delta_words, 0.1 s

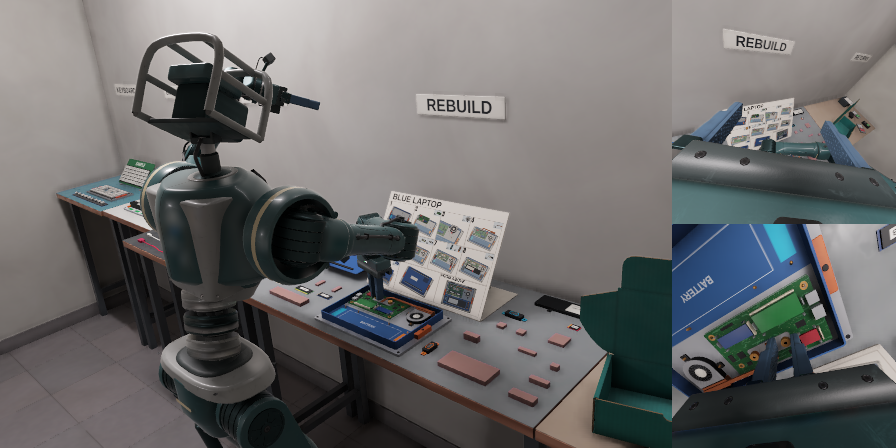R 32 773 1507, 0 100 -1, -47 1 88, 19. L -86 228 1527, 92 37 9, 15 -11 -98, 110. Base. Camera 811, -4 34 94, 99 11 0

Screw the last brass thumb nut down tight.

R near 1 ccw 28 L right 0 B500500500
